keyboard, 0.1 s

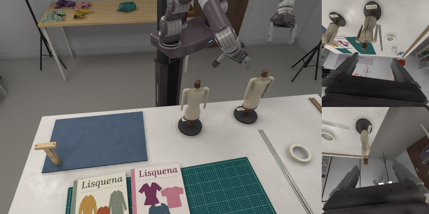R 362 548 798, 54 74 40, -60 0 80, 94. L 607 534 958, -10 74 -67, 99 0 -14, 94. Base. Camera 975, 1 73 68, 100 -1 0

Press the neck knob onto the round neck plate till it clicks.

-
